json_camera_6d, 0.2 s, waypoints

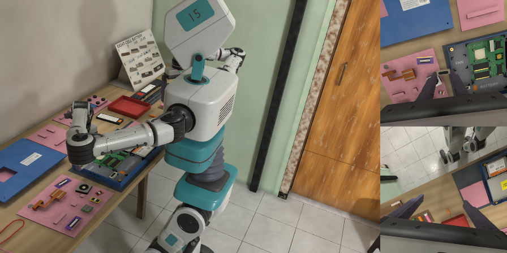R -77 -150 2027, -12 85 51, -84 19 -51, 128. L -439 154 1622, -12 85 51, 49 -40 78, 43. Base. Camera 1094, 12 -85 -51
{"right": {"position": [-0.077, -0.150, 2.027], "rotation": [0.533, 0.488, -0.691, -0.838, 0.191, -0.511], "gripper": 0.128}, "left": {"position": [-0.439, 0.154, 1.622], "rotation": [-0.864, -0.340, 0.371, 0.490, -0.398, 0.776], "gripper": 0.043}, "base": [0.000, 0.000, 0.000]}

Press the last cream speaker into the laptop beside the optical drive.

{"right": {"position": [-0.078, -0.150, 2.027], "rotation": [0.533, 0.488, -0.691, -0.838, 0.190, -0.512], "gripper": 0.128}, "left": {"position": [-0.426, 0.124, 1.676], "rotation": [-0.872, -0.338, 0.354, 0.475, -0.409, 0.779], "gripper": 0.032}, "base": [0.000, 0.000, 0.000]}
